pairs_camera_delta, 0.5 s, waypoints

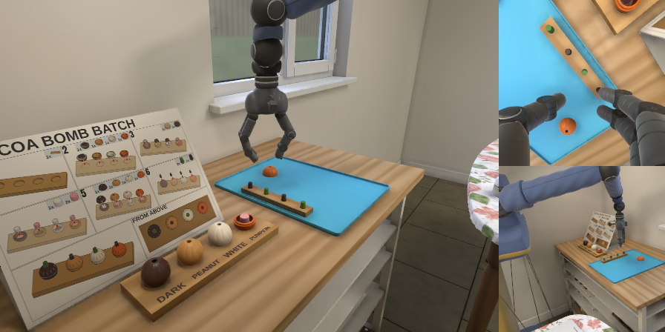R 47 -37 858, 2 93 37, -99 5 -9, 48, tips 0 -36 177, 15 34 178, -15 35 178. Base. Camera 415, -1 -93 -37

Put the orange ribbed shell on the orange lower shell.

position x=+18 y=-22 z=+117 rotation rx=+0.4 ry=+0.0 rz=+0.0 grip=+1 thumb thumb_x=+0 thumb_y=+1 thumb_z=+0 index index_x=+0 index_y=-1 index_z=+0 middle middle_x=+0 middle_y=+0 middle_z=+0 | base forward=+0 left=+0 turn_left=+0.0
